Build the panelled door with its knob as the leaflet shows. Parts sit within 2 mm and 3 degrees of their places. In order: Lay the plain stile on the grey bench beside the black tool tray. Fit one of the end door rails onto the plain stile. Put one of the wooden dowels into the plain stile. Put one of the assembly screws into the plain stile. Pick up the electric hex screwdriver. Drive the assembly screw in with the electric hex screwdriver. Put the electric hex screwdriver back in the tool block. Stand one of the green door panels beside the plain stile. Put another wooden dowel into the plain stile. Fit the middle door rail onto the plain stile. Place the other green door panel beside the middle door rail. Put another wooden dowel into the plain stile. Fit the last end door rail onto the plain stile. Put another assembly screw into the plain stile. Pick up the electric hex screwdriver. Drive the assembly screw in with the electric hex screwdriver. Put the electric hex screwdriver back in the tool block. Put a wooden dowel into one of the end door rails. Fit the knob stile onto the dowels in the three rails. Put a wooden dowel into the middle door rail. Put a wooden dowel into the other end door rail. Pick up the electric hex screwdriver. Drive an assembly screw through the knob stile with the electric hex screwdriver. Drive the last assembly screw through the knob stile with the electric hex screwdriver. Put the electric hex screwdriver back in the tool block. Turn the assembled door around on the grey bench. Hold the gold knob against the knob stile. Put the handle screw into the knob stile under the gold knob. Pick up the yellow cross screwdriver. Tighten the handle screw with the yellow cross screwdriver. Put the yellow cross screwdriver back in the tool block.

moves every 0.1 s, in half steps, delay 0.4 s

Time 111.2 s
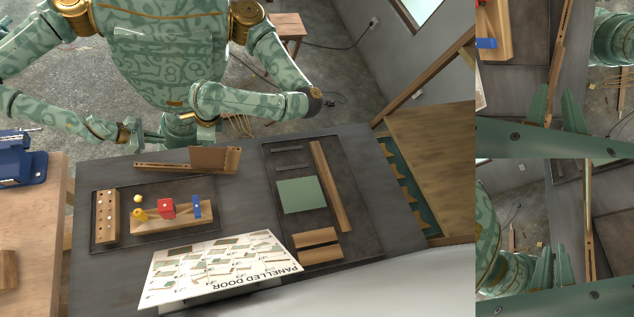C564 R461701362577559522526502404006e352640364 L498675348496600499500501600020e569636363

R562544463511546510500e544602514
R551532463516544508500e540576512
R534518472513532505500e526548509
R514508486508518503500e513524507
hold
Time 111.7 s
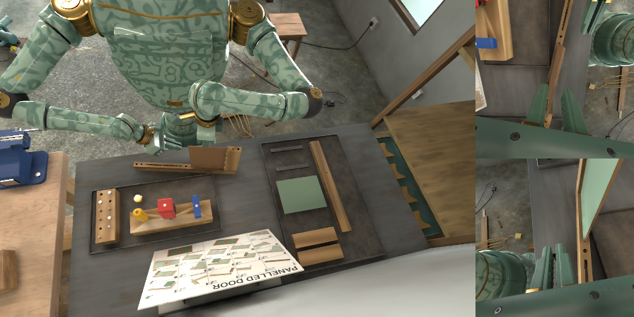C564 R474715361573568507517492402006e366650357 L498675348496600499500501600020e569636363

hold
hold
hold
hold
hold
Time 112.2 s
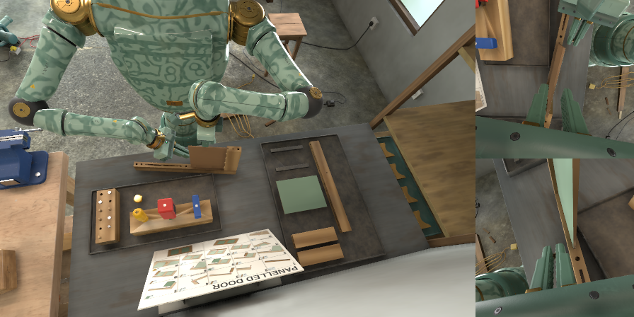C564 R480719356571570498498500400006e372662359 L498675348496600499500501600020e569636363

hold
L500500500
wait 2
R499502485
R498506470
R498508463
R499510468
R499512480
R498514493
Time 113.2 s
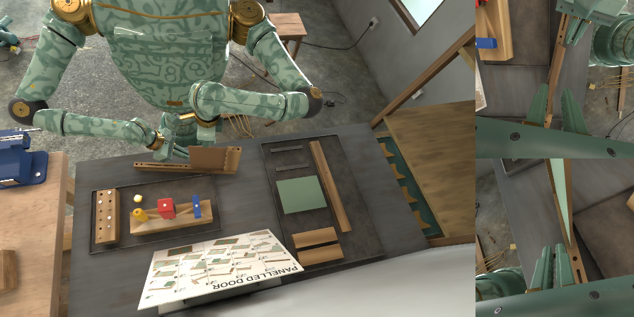C564 R480719354571570498498500400006e372661358 L498675347496600499500501600020e569636363

R498518499
R499518502
R499512502
R499506502499500502500
hold
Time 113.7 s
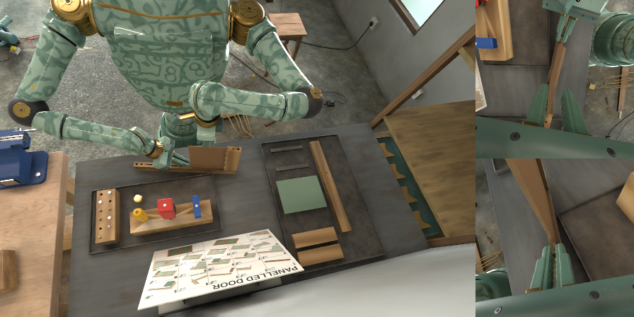C564 R480723349571570498498500400006e373660357 L498675347496600499500501600020e569636363

hold
R500506500
R500510500
R499514502
R499518502
R499520502
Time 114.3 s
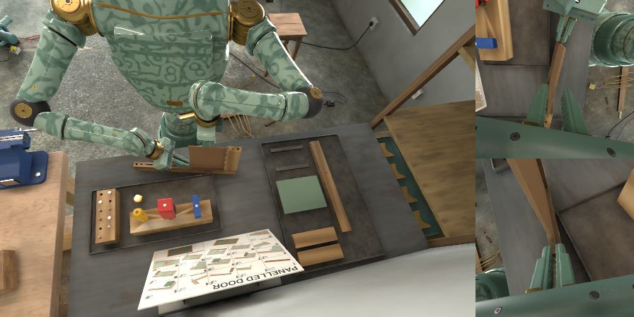C564 R480724349571570498498500400006e374661357 L498675347496600499500501600020e569636363

R499522502
R499526502
R499528502
R499526502
hold
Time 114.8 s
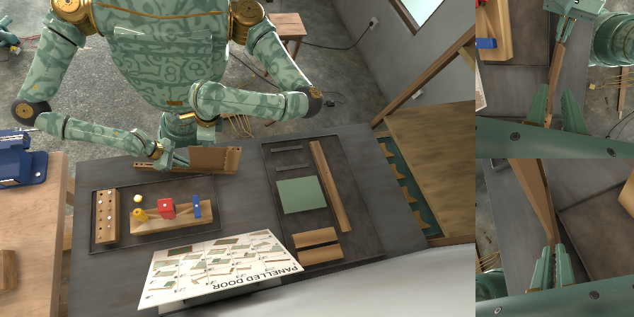C564 R480725349571570498498499400006e374662358 L498675348496600499500501600020e569636363

hold
R500500500501500503500
hold
hold
hold
hold
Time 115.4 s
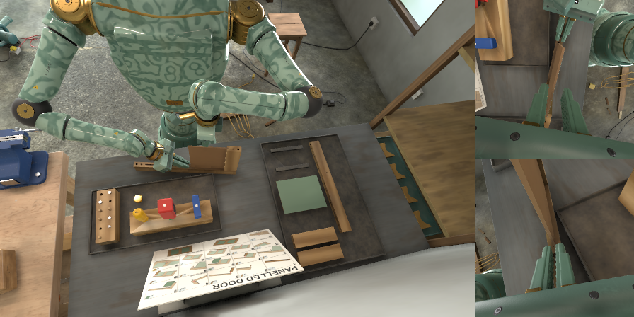C564 R480726349572569498498499400006e374662358 L498675348496600499500501600020e569636363

hold
R499500502501502503500
hold
hold
R499500502499500502516
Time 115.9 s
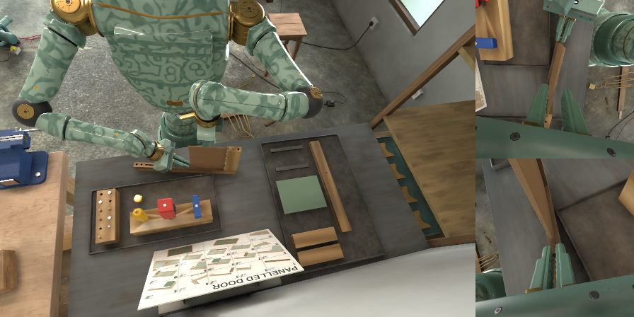C564 R480726348572570498498499400006e374662358 L498675347496600499500501600020e569636363

hold
hold
hold
hold
hold
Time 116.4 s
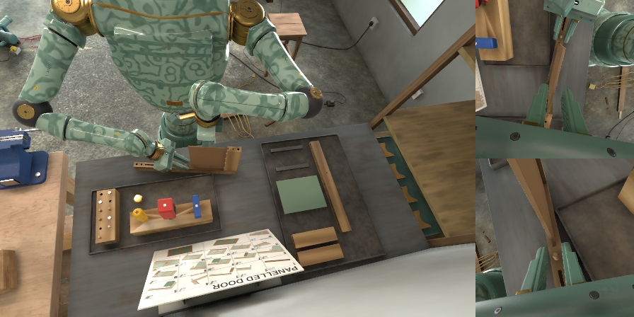C564 R480726348570571497497499400022e374662358 L498675347496600499500501600020e569636363

R496482501
R489462500
R483448500
R475444498
R454448486502500501500
R430458475504498501500
R410472461504498501500
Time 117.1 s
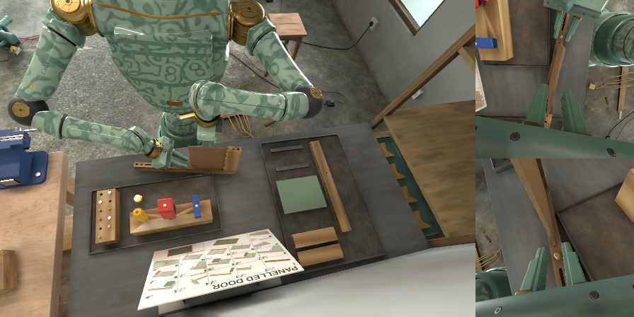C564 R478721349570571497497499400022e373660358 L498675347496600499500501600020e569636363

R398486453
R396494448502500501500
R396498448502502501500
R401500450503502499500
R409502457503504499500
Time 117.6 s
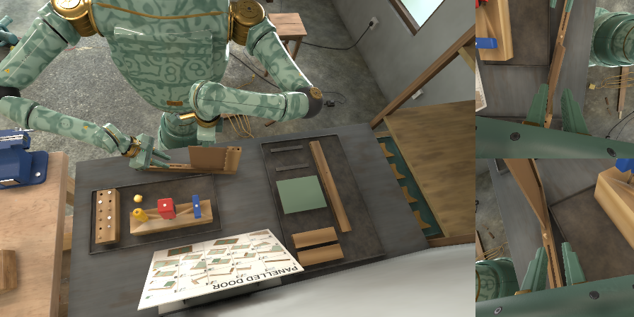C564 R462711342570572499498501400022e360648360 L498675347496600499500501600020e569636363

R431500467501504498500
R457498478
R480498491500502500500
hold
hold
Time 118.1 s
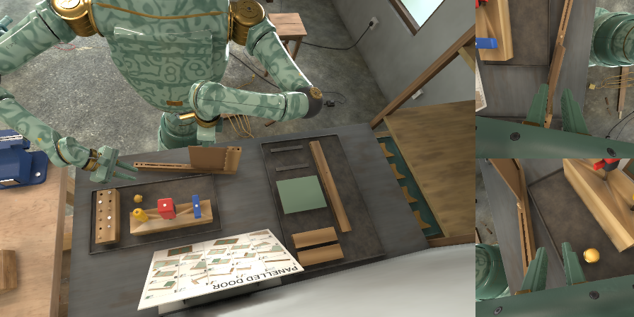C564 R436710329570571498495503400022e346643371 L498675347496600499500501600020e569636363

R500500500
hold
B500500499
B501502493
B502505481
B504508467
B505511454
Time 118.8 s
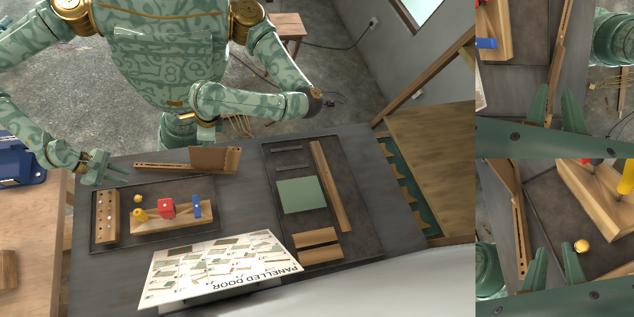C564 R432710327571571498494503400022e344643373 L498675347496600499500501600020e569636363

B507514444
B508516434
B509518428
B510519424
B510519423
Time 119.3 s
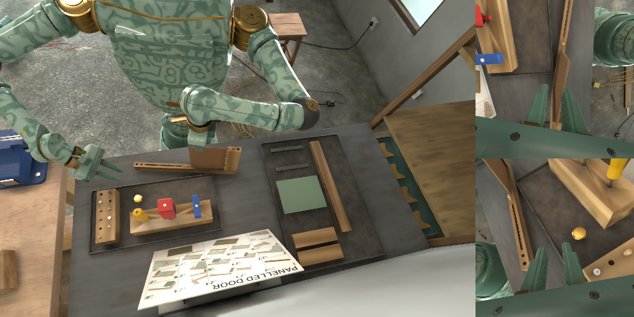C564 R423710330570571488481503402022e342643388 L490675342496600499513501599020e564636348

B510518424
B509517428
B508516435
B507514444
B505511456
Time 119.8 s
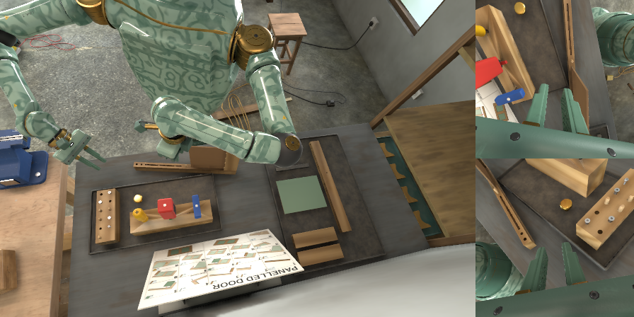C564 R407710339565571472457503410022e342643412 L475675333496600500537501593020e550636324

B504507469
B502504482
hold
hold
hold
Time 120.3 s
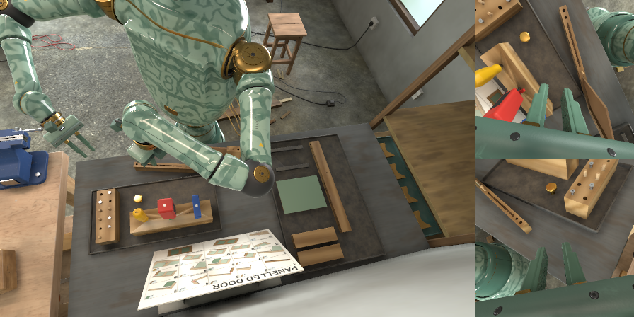C564 R395710349557571459439503421022e347643435 L461675330496600501556501583020e531636304

hold
hold
R496476501 L515500493501486498500
R489448500 L534498482504472495500
R483424500 L554498473506454494500
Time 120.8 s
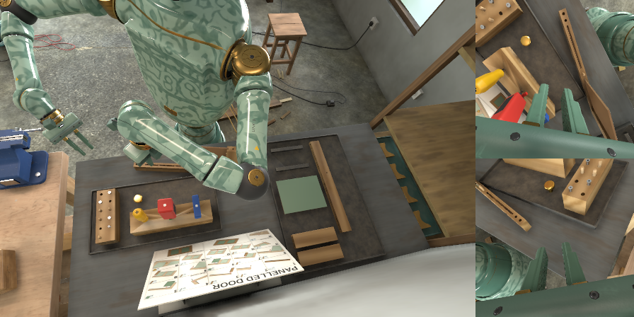C564 R394710351557571458438503422022e349643439 L460675330496600501557501582020e527636302

R480414501 L570500466507442492500
R483428500 L579504464506434489500
R491454501 L580504465504432489537
R496480499 L584504466504432489500
R500494500 L586506467501432490500
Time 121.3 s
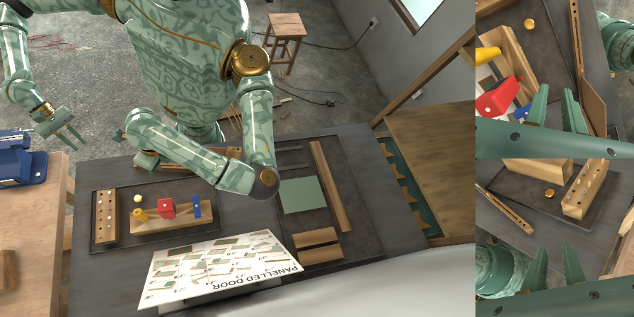C564 R391699351556571458438503422022e348639441 L468675325499600504535497594020e534637302

L587508470499430491500
L587510472499430491500e583504542
L588512474499432491500e581500548
L589514472496432492500e583482553
R500500500 L590516475496430492500e581472559
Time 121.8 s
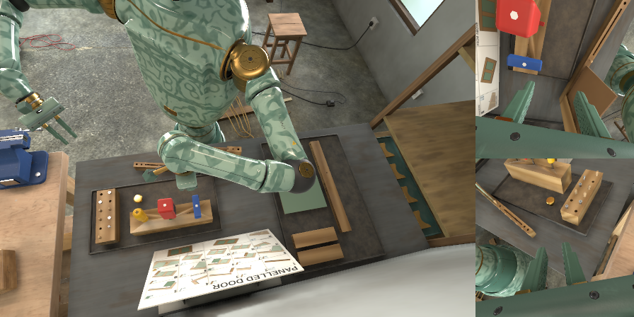C564 R390690351557571458438503422022e347635443 L490677316503600509473492596057e557637308

L589516477496432494500
L589518477496432494500
L589522477496430494500
L589524477495430496500
L588526479495432496500
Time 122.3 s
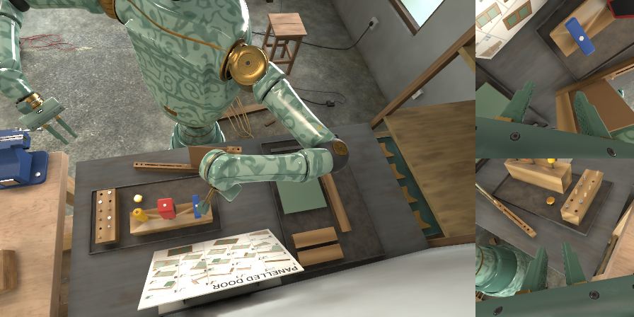C564 R390690351557571458438503422022e347635443 L513681309503599510420497560057e579635321

L589528477494430498500
L587532478494430498500
L587534478496430499500
L585538475496430499500e515486535
L583540475496430499500
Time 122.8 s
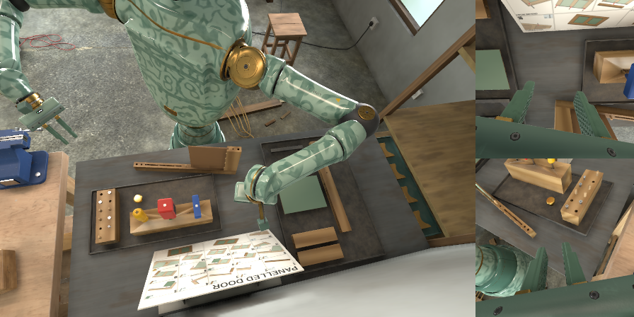C564 R390690351557571458438503422022e347635443 L537687302501600507400501502057e594621338

L581542476496432499500
L581546476497432501500
L579550475497430501500
L576554472498430499500
L574558471498432499500
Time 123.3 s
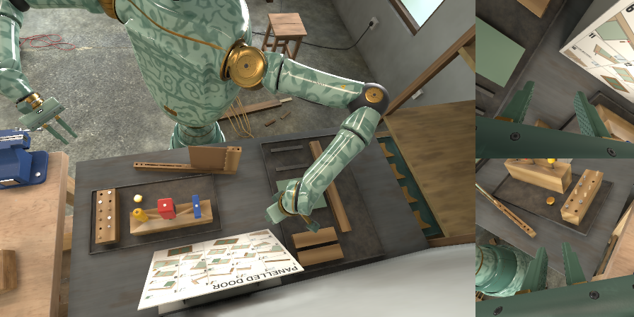C564 R390690351557571458438503422022e347635443 L560697296498600504419500441057e599614349

L570562470500430500500
L567564469500432500500
L560562470500438500500
L548558473500446500500
L533542480500462500500
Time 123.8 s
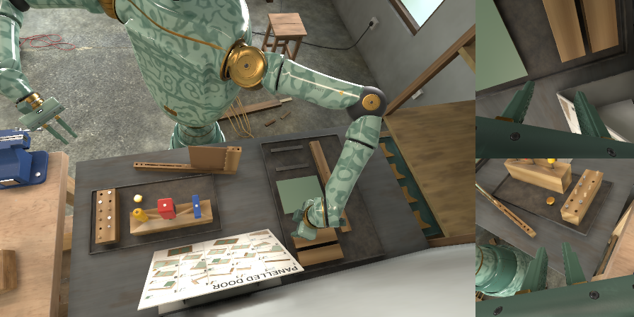C564 R390690351557571458438503422022e347635443 L580712289495600501471499404057e599616348

L519524488500478500500
L508510496500490500500
hold
hold
L498498499
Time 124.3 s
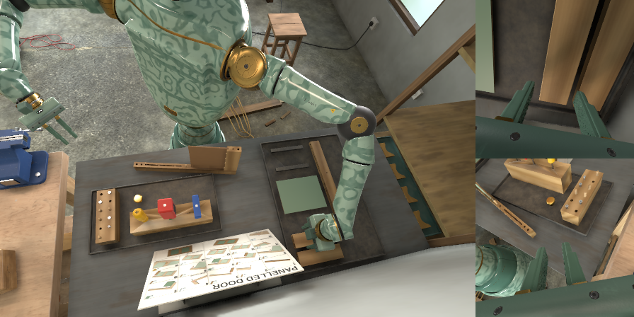C564 R390690351557571458438503422022e347635443 L593726282495600499518500402057e595625340

L498500499
L494510500
L491522501500502500500
L491526501500504500500
L494524500
L496522499
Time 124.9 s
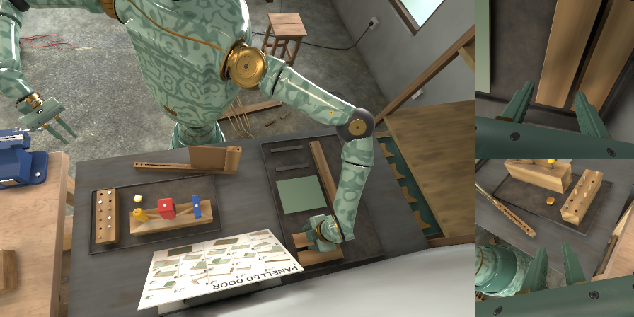C564 R390690351557571458438503422022e347635443 L593727282495600499520500402057e595626339

L498518499
L500510500
hold
L499500502
L499500502500502500460
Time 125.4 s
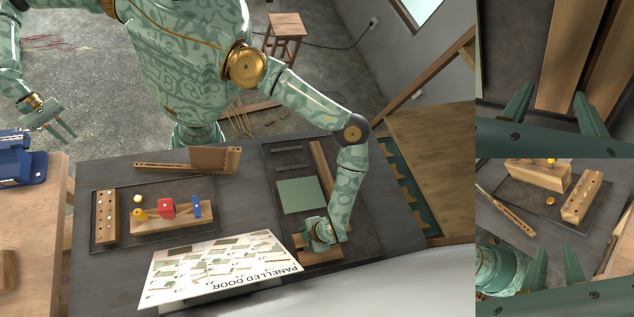C564 R390690351557571458438503422022e347635443 L591733282495600499519500402057e593629336

L500500500501502498460
L500498500500500500460
L500498500500500500490
L502498501500500500490
L500498500500500500490
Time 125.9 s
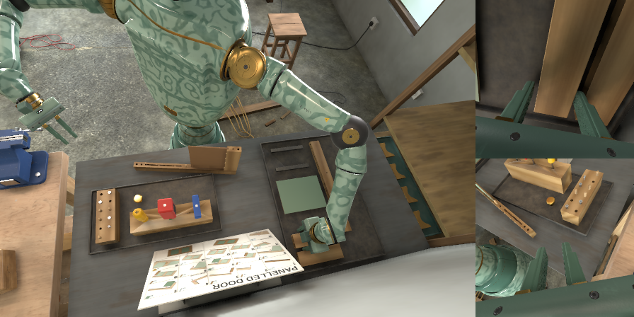C564 R390690351557571458438503422022e347635443 L591735282495600499518500402057e593630336

hold
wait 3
L500478500
L500456500
L500444500
L499450502
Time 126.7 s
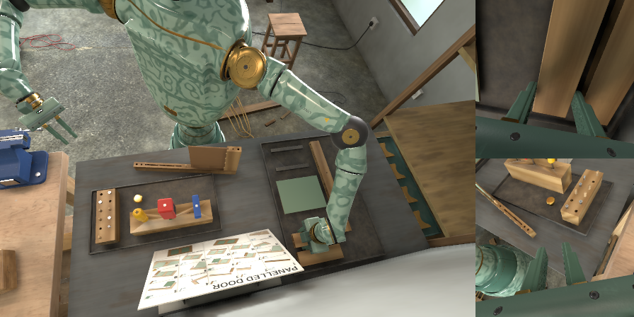C564 R390690351557571458438503422022e347635443 L591735282495600499518500402049e592630335

L500468500
L500488500
hold
hold
hold
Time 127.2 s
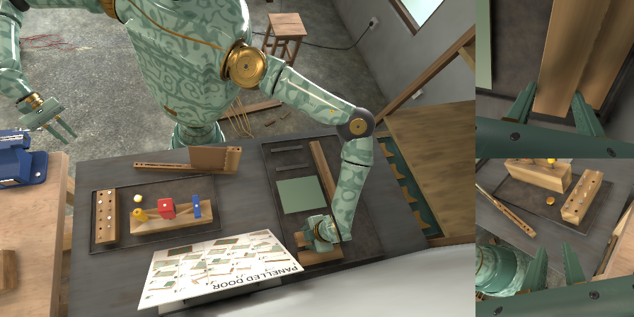C564 R390690351557571458438503422022e347635443 L591725281495600499518500402049e595625339

B498495500
B494487501
B490478501
L498492506499500497500 B487471502
B484464502
L499498502 B482459503
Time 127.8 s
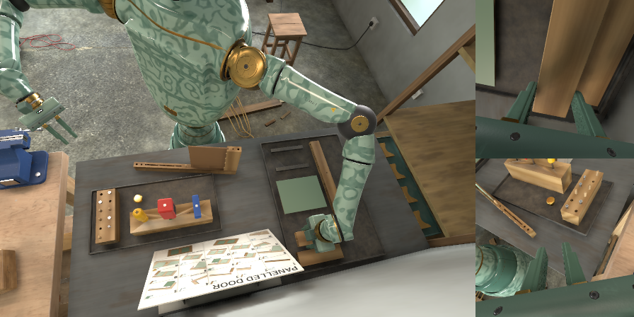C564 R390690351557571458438503422022e347635444 L591724282494600499518500402049e595624340

B481456503
B480455503
B480457502
B482460502
B484465502
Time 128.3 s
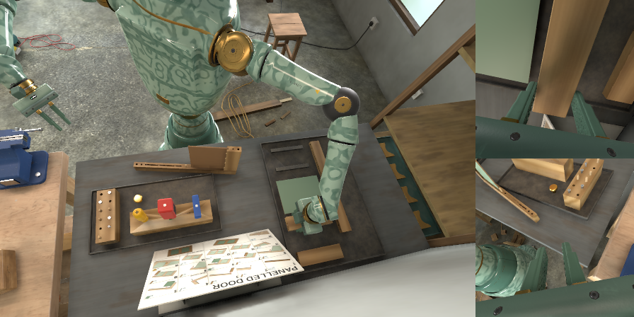C564 R380690365557571458438503421022e337635457 L582724297495600499519500402049e586624356

B487471502
B491479501
B495488501
hold
hold
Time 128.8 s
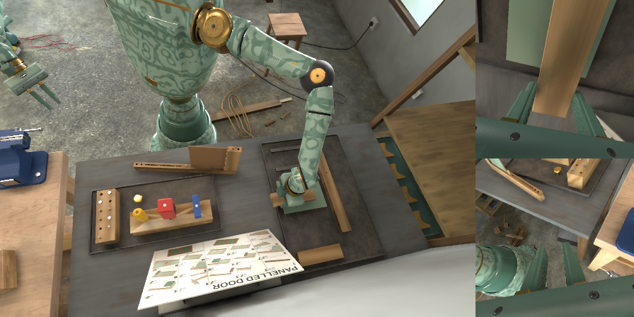C564 R367690384557571459439503421022e323635476 L570723318495600499519500402049e573624377

hold
hold
hold
hold
R500502500e501496498 Le499498497
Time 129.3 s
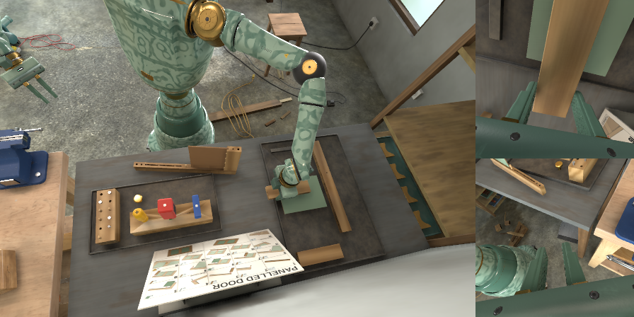C564 R363690389557571459439503421022e319635481 L566724323495600499520500402049e569624382

Re503492497 L502502501e498494495
Re505486498 Le494490492
Re506482496 Le493488489
Re506480494 Le491486488
Re506478494 Le490486486
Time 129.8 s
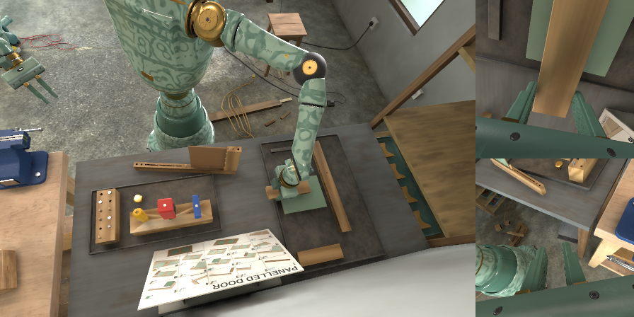C564 R363690389557571459439503421022e319635480 L566724323495600499520500402049e569624382

R502500501e506476494 Le490484486
Re506478494 L500498500e488486487
Re508478494 Le488486487
Re506480494 Le489488490
Re506484496 Le490490492
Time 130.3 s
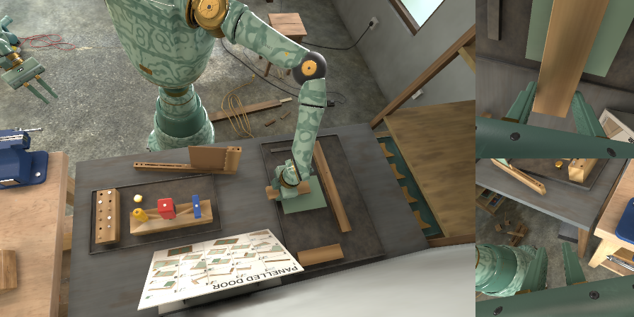C564 R363690389557571459439503420022e321630479 L566724323495600499520500402049e567621379

R499498502e505490498 L500498500e493492495
Re503490499 L502496501e495494496
hold
hold
hold
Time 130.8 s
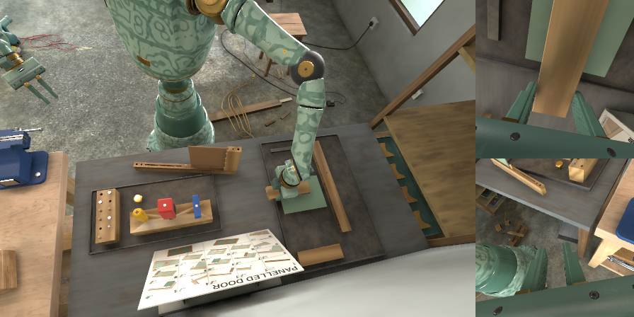C564 R364691389557571459439503421022e322625478 L566724323495600499520500402049e564618376

R503496499 L499474508500498513500
R506496496 L495450520501498528500
L490420533500496547500
R502498501 L484398539502494560500
L479384541507492568500
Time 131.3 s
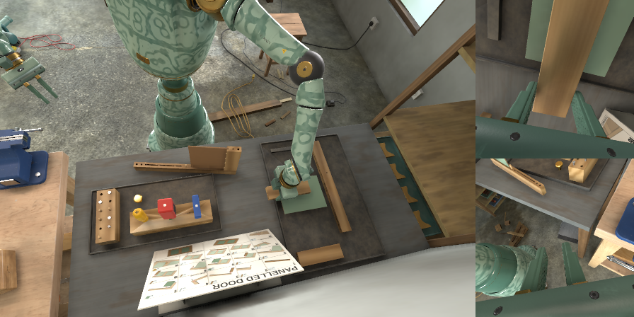C564 R363690389557571459439503421022e323624477 L566724323495600499520500402049e564617375

L474384542512492572500
L471388539517490572500
L469392538522490569500
L466398537529490568500
L464402536532490565500
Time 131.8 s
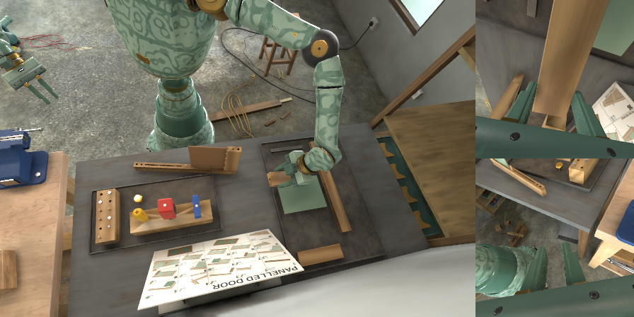C564 R364690388557571459439503421022e323623477 L564703332455589501522512403049e570607384

L461410533537492562500
L459416530542494562500
L456422527545494559500
L455428524548496555500
L453436525551498554500
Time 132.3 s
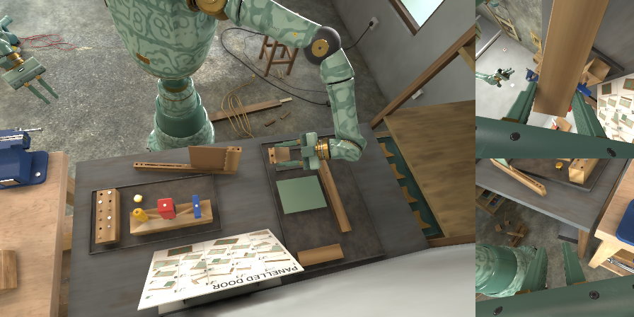C564 R364690388557571459439503421022e323624477 L555677342412547508515544412049e571606385

L450444522551500552500
L448452520553500549500
L445458516555502547500
L443466516558504546500
L440474514558504544500
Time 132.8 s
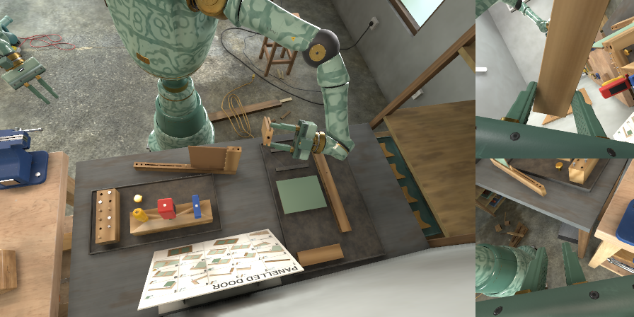C564 R364690388557571459439503421022e323623477 L544657349401493511488577438049e571608384

L438482512557502542500
L435492509558502540500
L433500508559502538500
L432508507561500537500
L428518504562498535500
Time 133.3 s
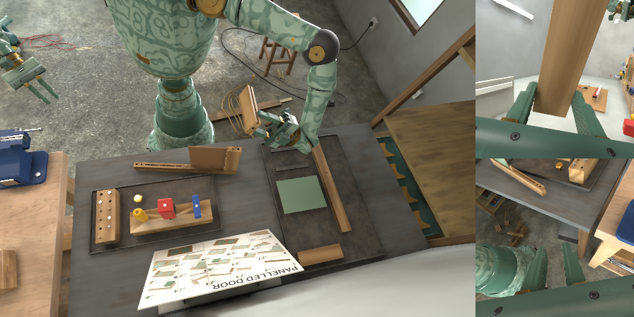C564 R364690388557571459439503421022e323623477 L529647353413450497452585481049e570608384

L428526504563494533500
L427532503563490531500e477552481
L426540505564488529500
L426548505563484527500
L428554506561478524500
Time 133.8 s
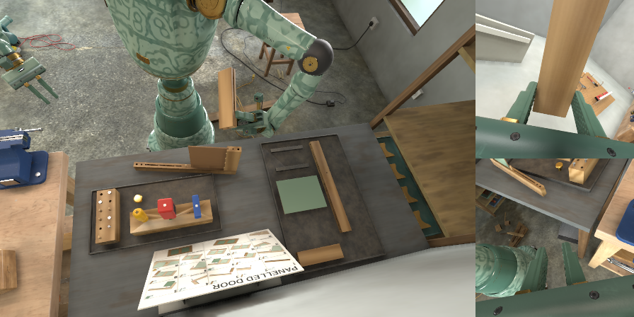C564 R364690388557571459439503421022e323623477 L512648355435434464425562522049e569615382

L430558507561472520500
L431562509560468515500
L434568512558464510500
L438570514555462507500e438612544
L449580512547464504500e447606566
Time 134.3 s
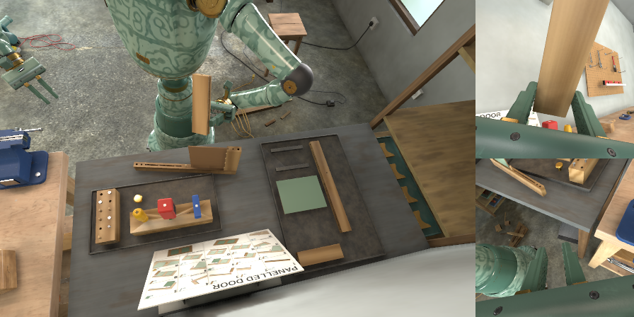C564 R364690388557571459439503421022e323623477 L492658355460452422409522534049e560632377

L466590507535470502500e454586569
L485592499519484500500e470552547
L500592494e481522519
L508592490500500500500e480510497
L508586490e472508488
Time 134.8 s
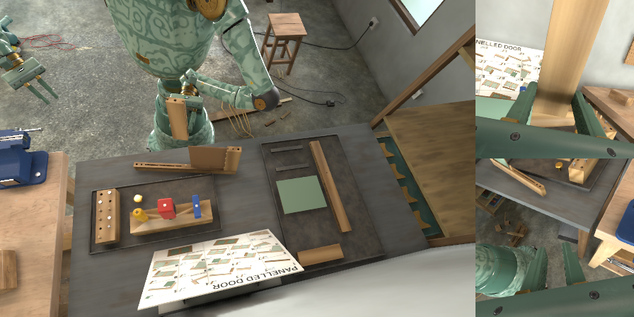C564 R364690388557571459439503421022e323623477 L476677358493496400400501507049e544660384

L507566492
L504542495
L503520497
hold
hold
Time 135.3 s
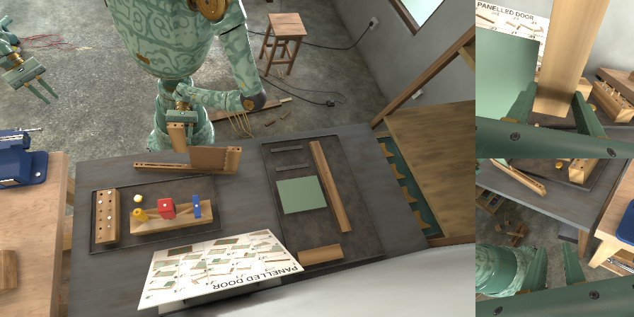C564 R364690388557571459439503421022e323623477 L474701356501505400400500499049e536668389

hold
L497504486501500498500
L497510473501502496500
L502508471
L509502480
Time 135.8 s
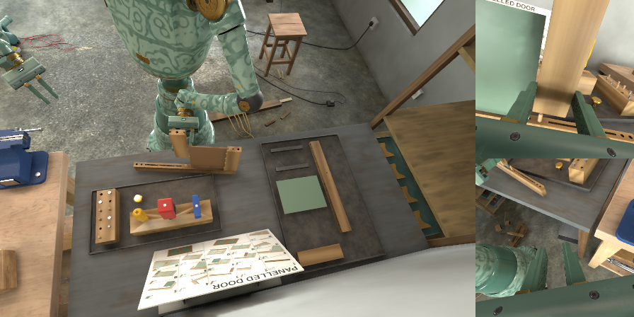C564 R364690388557571459439503421022e323623477 L475707356501505400400500499049e534668388

L508500490
hold
hold
hold
L504500501
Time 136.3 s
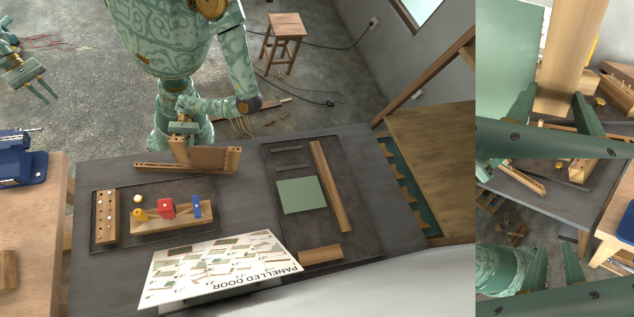C564 R364690388557571459439503421022e323623477 L475709350500506400400502501049e533667384

L508502503498500499500
L506506500
L503510497
L501514496
L501514496
L501512498
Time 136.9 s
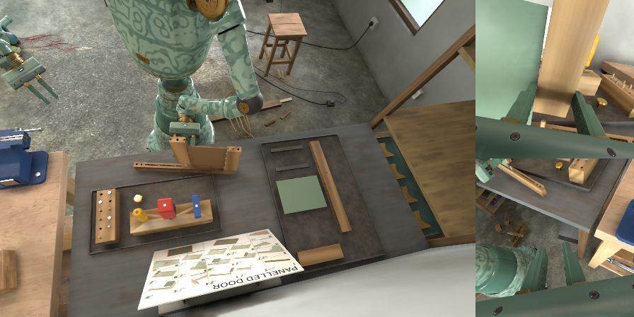C564 R364690388557571459439503421022e323623477 L476709350499505400400502501049e533666384

L501512498
L502510501
L504508501501500503500
L506504502501500504500
hold
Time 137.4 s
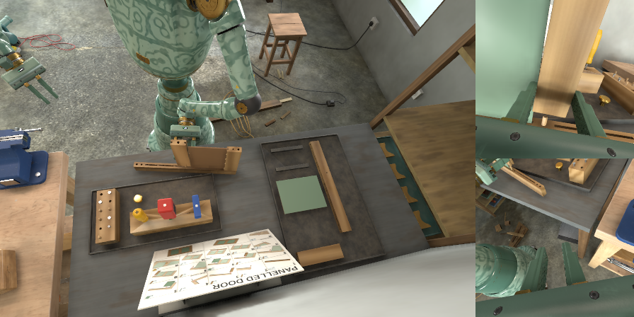C564 R364690388557571459439503421022e323623477 L476713349500505400400502501049e532667384

L504500501499500504500
hold
hold
hold
L502502501
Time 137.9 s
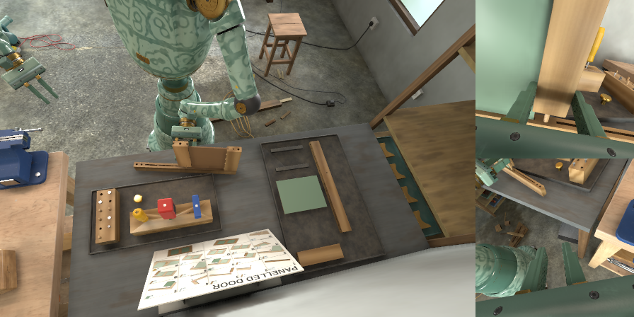C564 R364690388557571459439503421022e323623477 L477715349500506400400500501049e532667384

L501506503
L501510503
L501510503
L500510500
L500510500
L500512500502500501500
